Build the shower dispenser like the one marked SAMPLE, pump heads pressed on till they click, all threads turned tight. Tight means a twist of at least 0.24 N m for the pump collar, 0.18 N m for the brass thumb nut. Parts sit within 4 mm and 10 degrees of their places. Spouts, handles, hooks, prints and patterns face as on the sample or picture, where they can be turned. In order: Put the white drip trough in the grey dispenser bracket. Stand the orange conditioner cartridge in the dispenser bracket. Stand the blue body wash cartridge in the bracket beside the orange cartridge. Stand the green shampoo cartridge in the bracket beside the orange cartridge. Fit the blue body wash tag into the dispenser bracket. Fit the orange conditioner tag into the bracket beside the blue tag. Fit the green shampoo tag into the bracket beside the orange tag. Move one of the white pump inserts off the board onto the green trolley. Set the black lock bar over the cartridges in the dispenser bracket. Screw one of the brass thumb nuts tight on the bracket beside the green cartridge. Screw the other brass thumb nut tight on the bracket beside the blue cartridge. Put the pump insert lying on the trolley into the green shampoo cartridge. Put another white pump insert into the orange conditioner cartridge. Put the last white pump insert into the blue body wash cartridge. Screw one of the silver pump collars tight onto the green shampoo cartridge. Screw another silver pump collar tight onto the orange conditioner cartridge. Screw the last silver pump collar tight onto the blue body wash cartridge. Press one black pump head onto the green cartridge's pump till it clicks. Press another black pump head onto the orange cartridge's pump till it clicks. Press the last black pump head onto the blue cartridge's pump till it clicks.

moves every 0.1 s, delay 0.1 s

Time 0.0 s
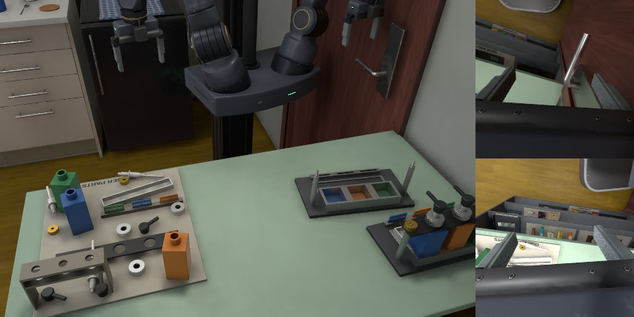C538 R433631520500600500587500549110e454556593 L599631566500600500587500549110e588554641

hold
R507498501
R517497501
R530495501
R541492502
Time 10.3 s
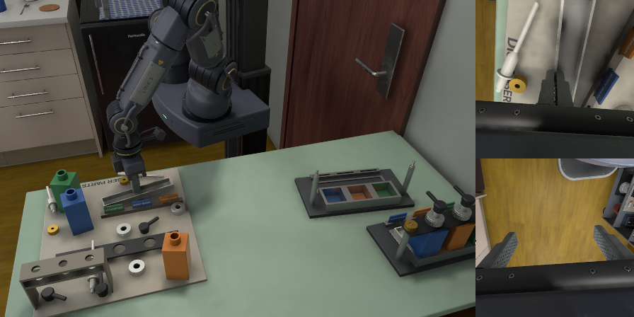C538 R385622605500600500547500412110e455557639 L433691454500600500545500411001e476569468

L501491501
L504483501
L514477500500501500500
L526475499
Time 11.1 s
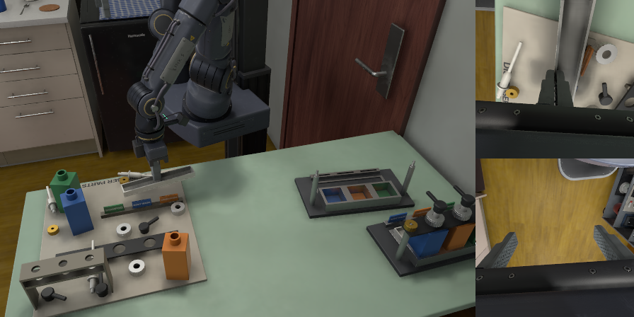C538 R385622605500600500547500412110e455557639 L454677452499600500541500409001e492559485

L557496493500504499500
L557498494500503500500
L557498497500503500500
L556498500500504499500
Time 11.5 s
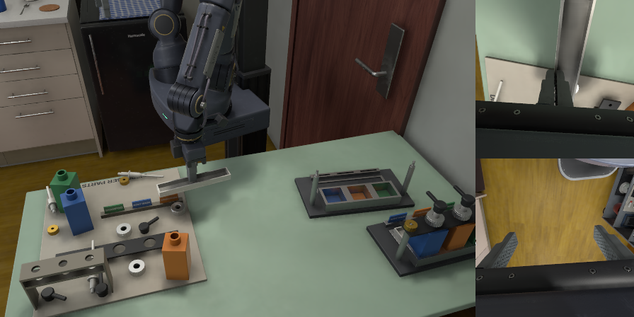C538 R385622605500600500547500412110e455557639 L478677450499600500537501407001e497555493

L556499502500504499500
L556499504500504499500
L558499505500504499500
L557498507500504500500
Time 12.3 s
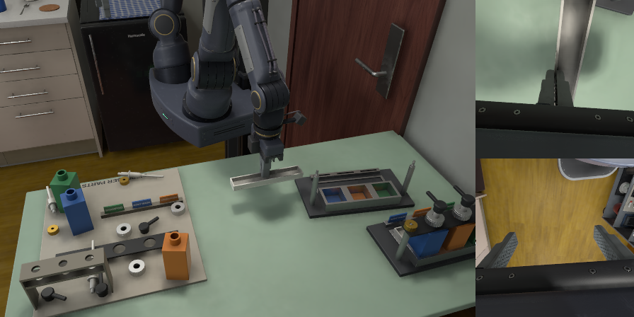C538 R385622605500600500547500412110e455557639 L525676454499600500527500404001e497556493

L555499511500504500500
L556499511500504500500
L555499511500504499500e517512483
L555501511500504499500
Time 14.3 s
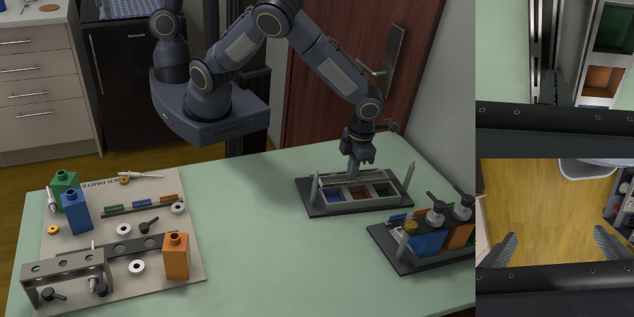C538 R385621605500600500547500412110e455557639 L580687464500600500516500401001e522576474

hold
L499499501
L497501502
L497502502
L497504501
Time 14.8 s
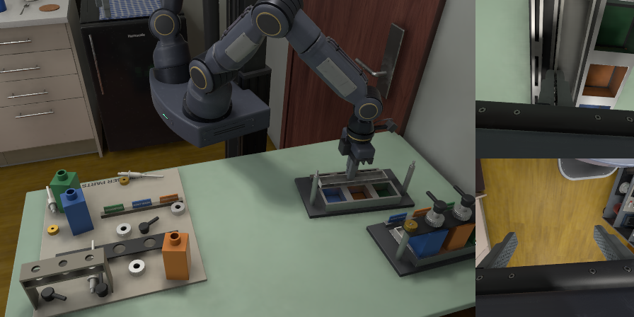C538 R385622605500600500547500412110e455557639 L579687465500600500515500401001e522576474

L499504501
L499505501
L500505501
L499505500
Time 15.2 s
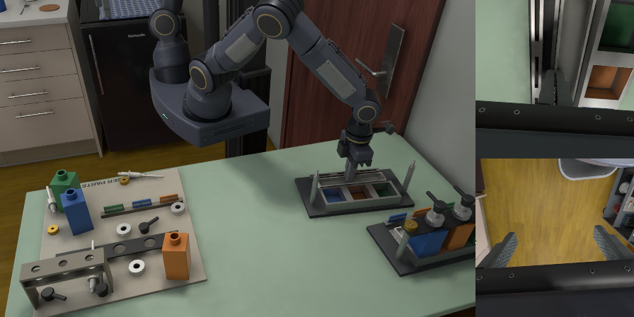C538 R385621605500600500547500412110e455557639 L579689465500600500515500401001e523577474

L500503500
hold
hold
L499499500
hold
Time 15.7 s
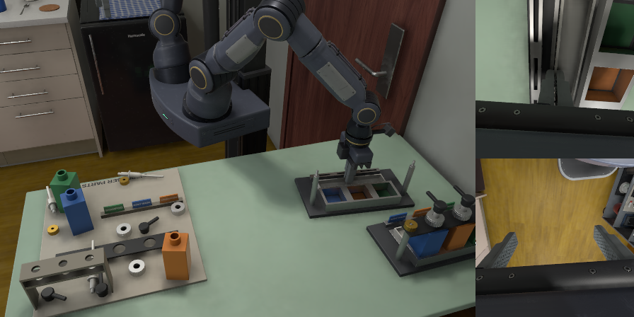C538 R385622605500600500547500412110e455557639 L579690464500600500516500401001e523577474

hold
hold
L500499501500500500511
hold
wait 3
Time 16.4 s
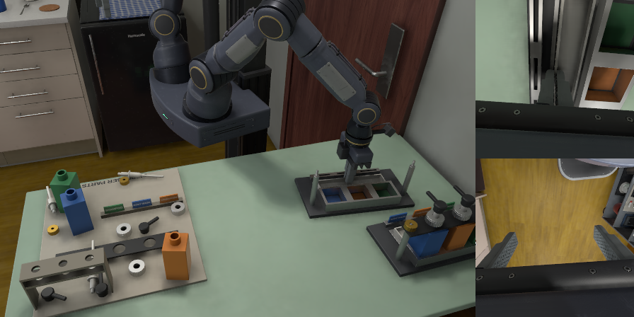C538 R385621605500600500547500412110e455557639 L579690465499600500515500401012e524577474

hold
hold
L498492500
L496481499
L487470493500497500500
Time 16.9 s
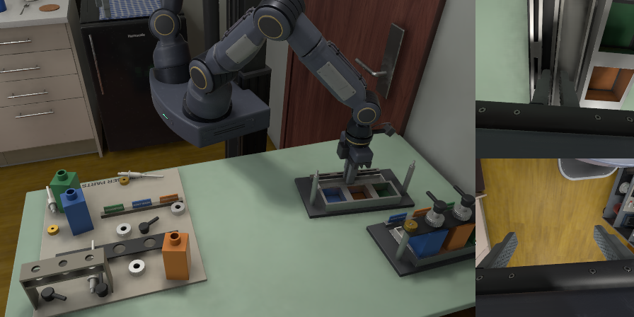C538 R385621605500600500547500412110e455557639 L579688464500600500516500401012e522575475

L476463484500492500500
L466461477500487500500
L463465475500484500540
L458470472500483500540
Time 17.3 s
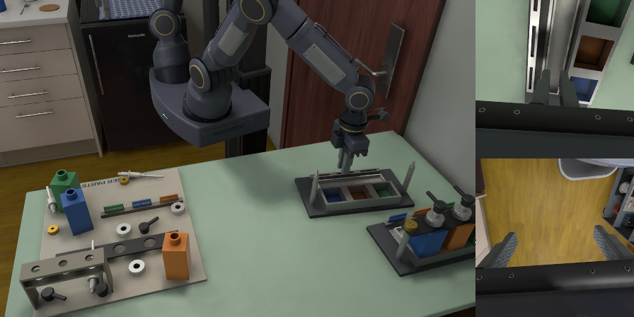C538 R385622605500600500547500412110e455557639 L568673457500600500529500404012e509565480

L457477472500483500540
L454483470500482500540
L454488469500482501540
L453492468500483501527
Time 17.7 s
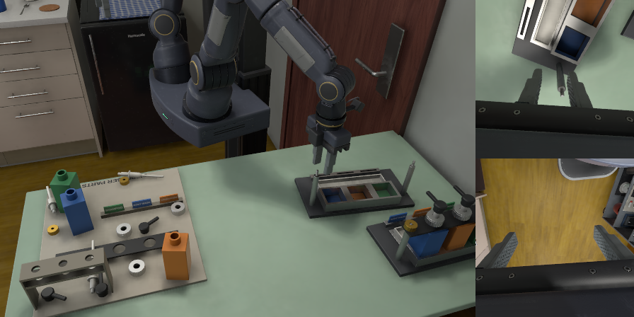C538 R385622605500600500547500412110e455557639 L552665446501600500549499413043e502560485

L453494468500483500500
L451495467500482500500
L451495467500482501500
L451496467500482501500
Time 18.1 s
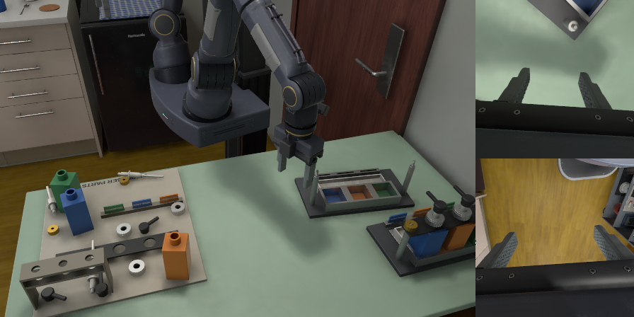C538 R385622605500600500547500412110e455557639 L530662431500600500571500430070e498558487

L452495467500482500500
L453495469500482500500
L452495469499482500500
L452495468499482500500
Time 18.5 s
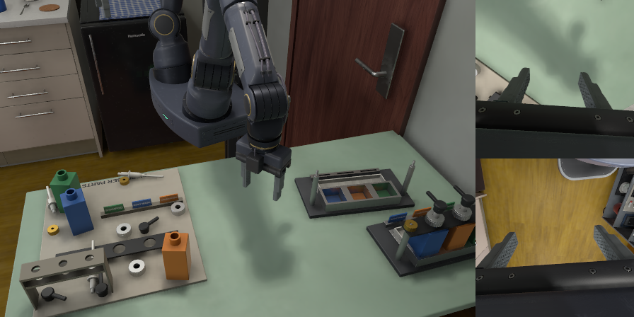C538 R385622605500600500547500412110e455557639 L512660419500600500585500447070e496560483

L453495468500482501500
L453496468500482501500
L452496468500482500500
L452497468500483500500
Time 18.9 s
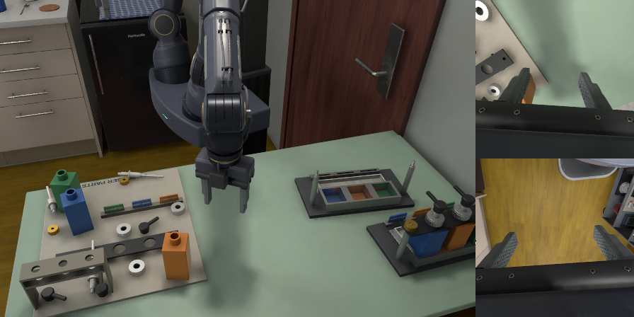C538 R385622605500600500547500412110e455557639 L492658405500600500596500471070e491564475

L453498469499483500500
L460502474499487500500
L470505480499491501500
L483504489
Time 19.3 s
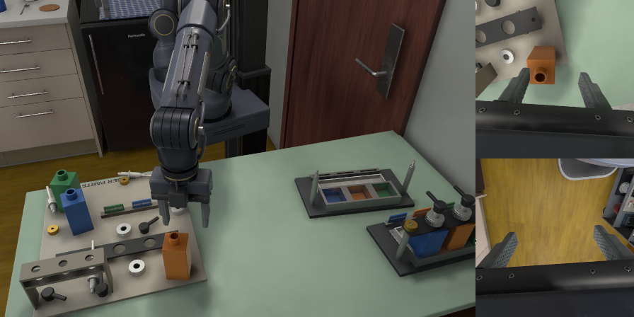C538 R385622605500600500547500412110e455557639 L471659391501600500600499495070e480573463

L494501497
L499499501500500500500
hold
hold
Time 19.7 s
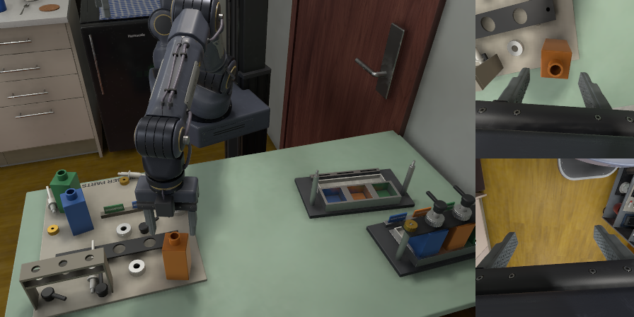C538 R385622605500600500547500412110e455557639 L468660389500600500600500497070e479574462

L501499501
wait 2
L502498502
L503498502
hold
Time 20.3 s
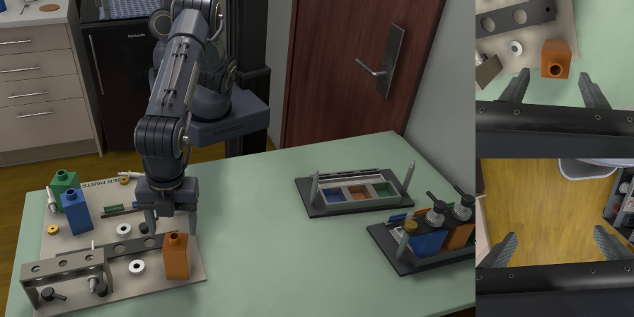C538 R385622605500600500547500412110e455557639 L469659389500600500600500497070e479574462

hold
hold
L500508501
L500516502
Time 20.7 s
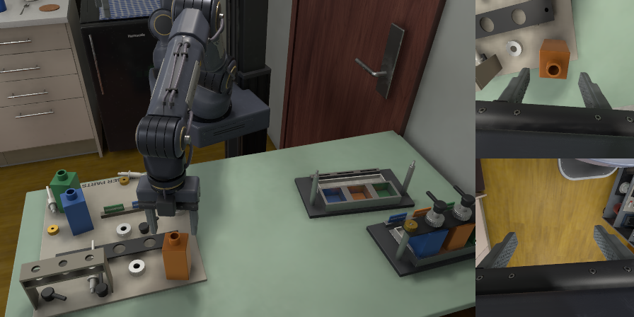C538 R385622605500600500547500412110e455557639 L469660389500600500600500497070e479574462

L499520502499499500500
L499518502
L500516502
L501515501
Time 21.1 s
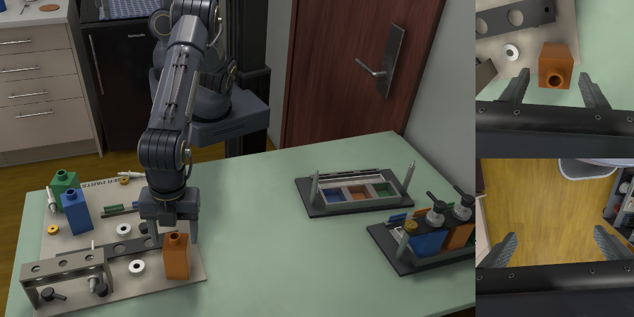C538 R385622605500600500547500412110e455557639 L469668390500600499600500498070e479576461

L501514501
L500513501
L500508501
hold
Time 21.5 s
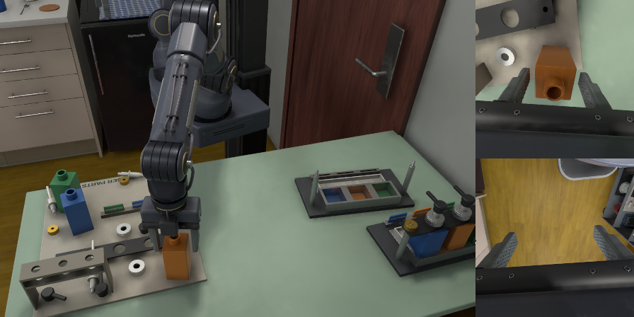C538 R385622605500600500547500412110e455557639 L469674390500600499600500498070e478578458

hold
L500498501500500500476
hold
hold
hold
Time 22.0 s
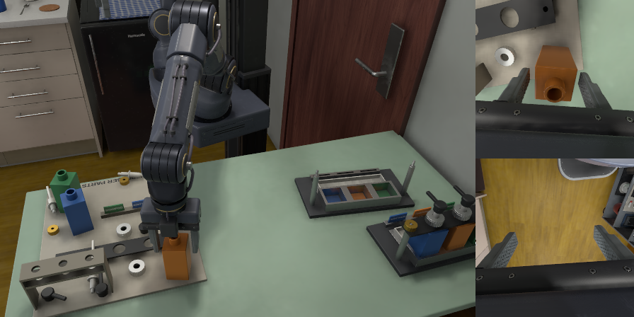C538 R385622605500600500547500412110e455557639 L469674390500600499600500498070e478578458

hold
hold
hold
hold
L501491501500500500494
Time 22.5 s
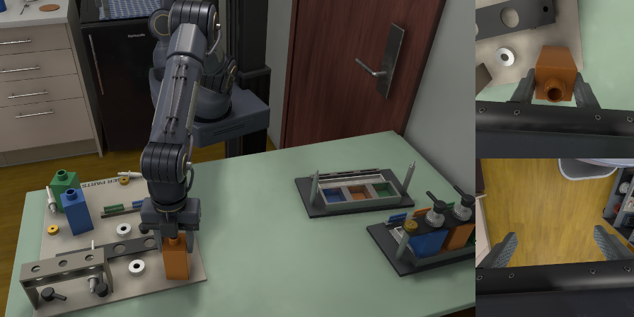C538 R385622605500600500547500412110e455557639 L469674390500600499600500498049e478578458

L503483502
L511473506
L521467512
L532465517500499500500
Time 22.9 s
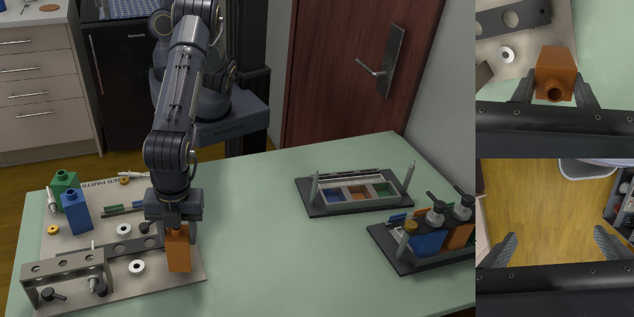C538 R385622605500600500547500412110e455557639 L472667391500600499600500498049e479575461

L540465522500498500500
L545469524500497500500
L546474525
L548479525500498500500
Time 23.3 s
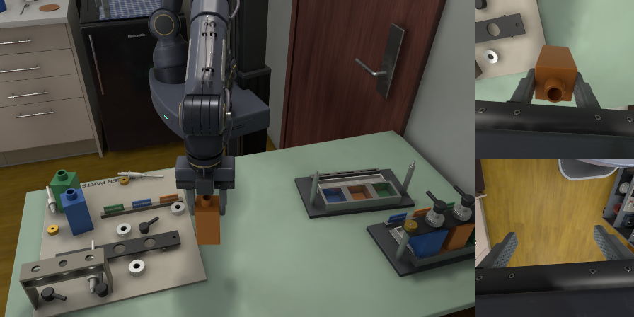C538 R385622605500600500547500412110e455557639 L491652401500600499600500501049e489564474

L550481525500497500500
L549484526
L550485526501498500500
L550485526500498500500
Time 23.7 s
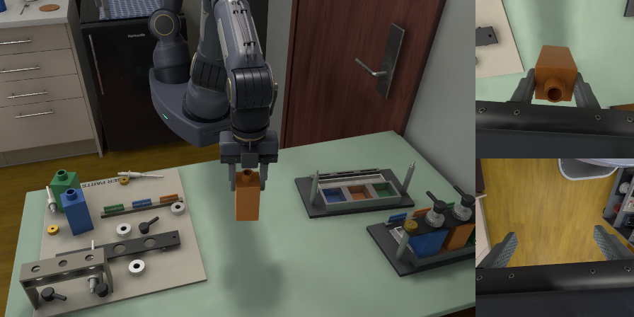C538 R385622605500600500547500412110e455557639 L509646410500600499600500504049e493560481

L550486526500498500500
L551485527500498500500
L551486527500498499500
L551487526500498499500
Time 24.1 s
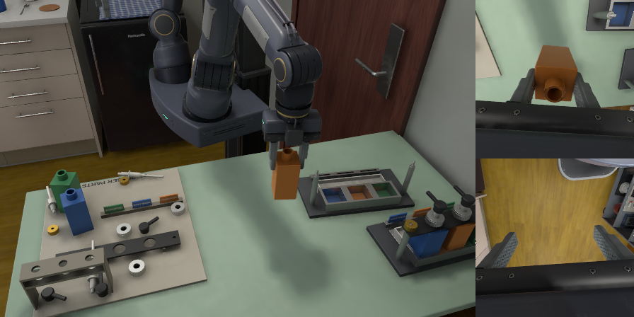C538 R385622605500600500547500412110e455557639 L530641421499600499600501507049e496558487

L550489526500498500500
L550494526500497500500
L550501526
L549511525500498499500
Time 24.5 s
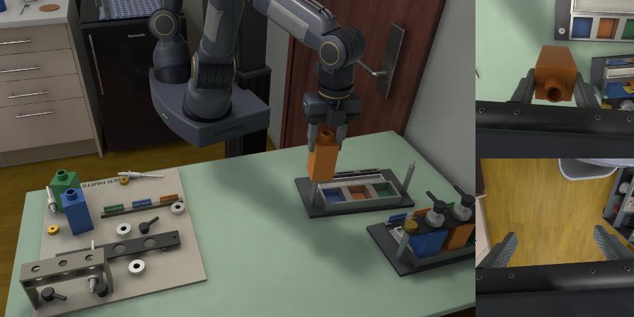C538 R385622605500600500547500412110e455557639 L554638433499600499599501510049e499560485

L546520524500498499500
L542529523500498500500e520517480
L540535521500498500500e523519480
L534539518500498499500e523521481
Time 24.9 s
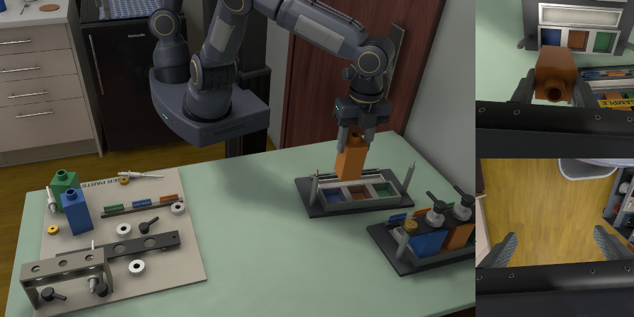C538 R385621605500600500547500412110e455557639 L572649442499600499599501513049e507566476

L529540515500498499500e522522483
L519532511
L511522507500499500500
L504511503
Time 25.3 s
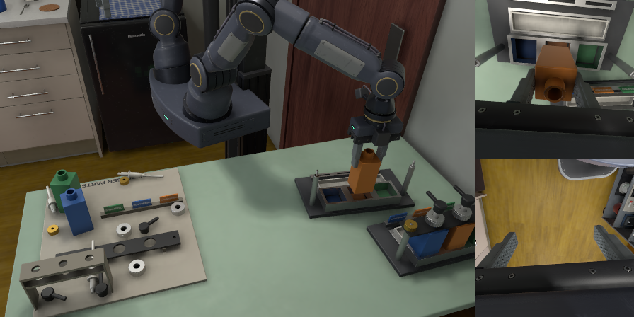C538 R385621605500600500547500412110e455557639 L582663447499600499599501515049e514574471

hold
hold
hold
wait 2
L497499500
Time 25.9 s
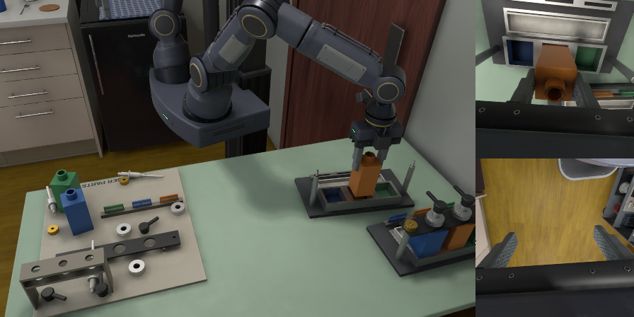C538 R385621605500600500547500412110e455557639 L582665447500600499599501515049e515575470

hold
hold
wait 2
L500500502
L500503502500500499500
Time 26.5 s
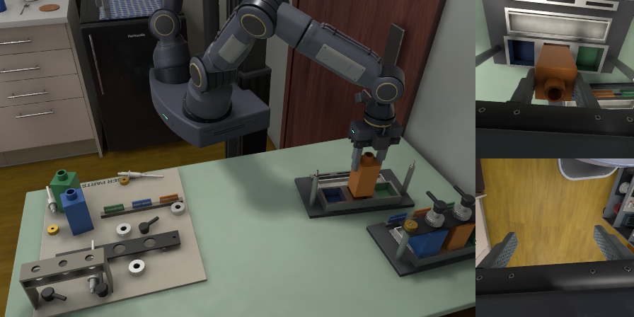C538 R385621605500600500547500412110e455557639 L582665447500600499599501515049e514574471

L500504502
L500504501
L500504501
L499505501
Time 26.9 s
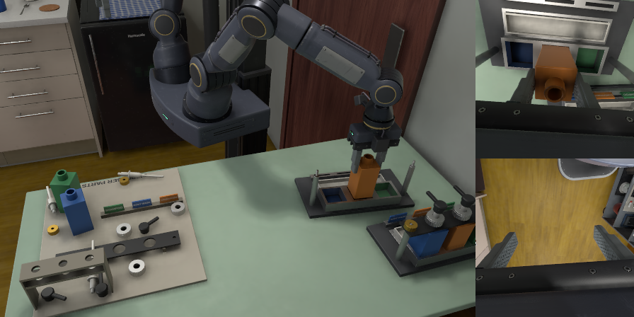C538 R385621605500600500547500412110e455557639 L582667447500600499599500515049e515575470

L499504500
L499504500
L500504501
L499505501
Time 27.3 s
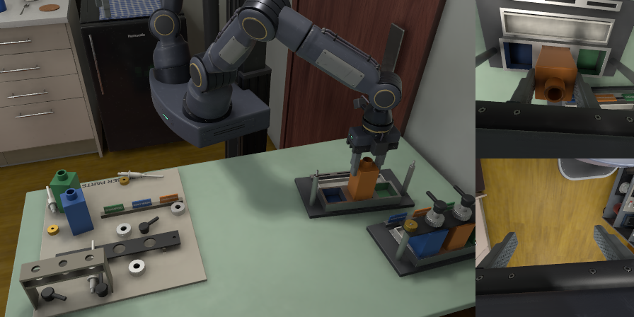C538 R385621605500600500547500412110e455557639 L582669447500600499599500515049e515576470

L499505501
L499504501
L500504501
L500504501
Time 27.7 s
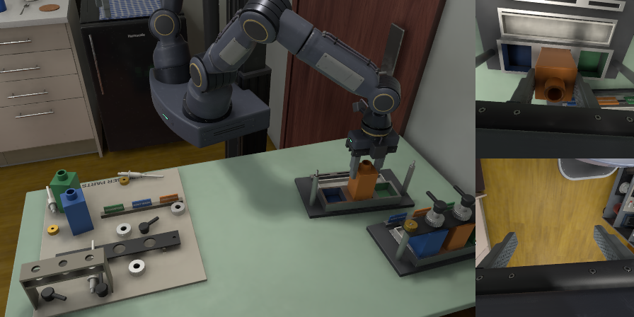C538 R385621605500600500547500412110e455557639 L582672447500600499599500516049e516577469

L499504500
L499504500
hold
L499501501
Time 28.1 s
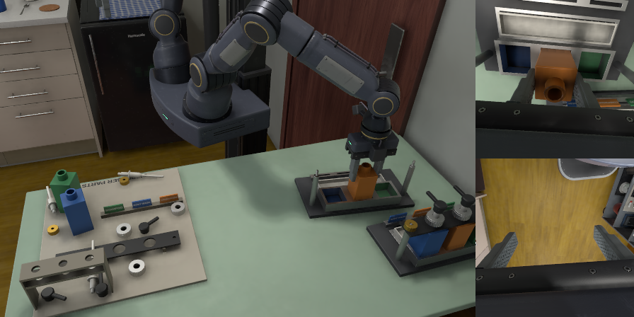C538 R385622605500600500547500412110e455557639 L582673447500600499599500516049e516577468

L499499501
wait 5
L499499501500500500511
hold
hold
hold
hold
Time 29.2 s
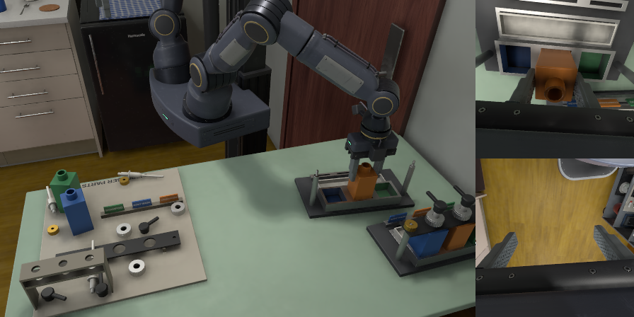C538 R385621605500600500547500412110e455557639 L582673447500600499599500516060e516577468

hold
L500494501
L500483501
L496470500
L486462498
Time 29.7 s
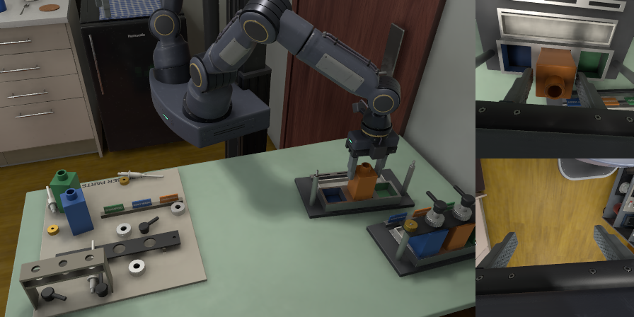C538 R385621605500600500547500412110e455557639 L582669447500600499599500515060e514575470

L473463497500499500510
L457475495500498500500
L446487493500498500500
L444494493501497500500
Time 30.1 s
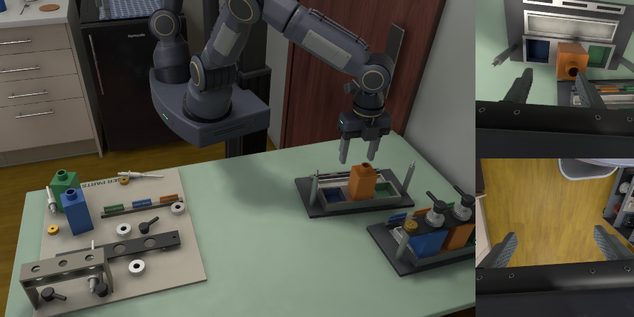C538 R385621605500600500547500412110e455557639 L571657446501600499599500517067e506566477

L443497493501497501500
L443499493500497501500
L442499493500497501500
L442499493500497500500
